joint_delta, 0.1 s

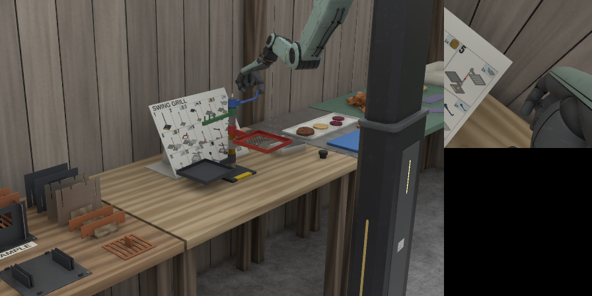R joints 40 40 54 23 -65 -40, 691 -393 240, -1 0 -100, 100 -7 -1, 31, tips 21 21 131, 22 91 132, 8 52 90, -13 48 80. Torso joints 804. Base. Camera -798 1686 887, 59 -74 -33, -78 -62 0

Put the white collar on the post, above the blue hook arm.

R503508481499518507501t500500500i499501500m500500499r500500500 B500500500
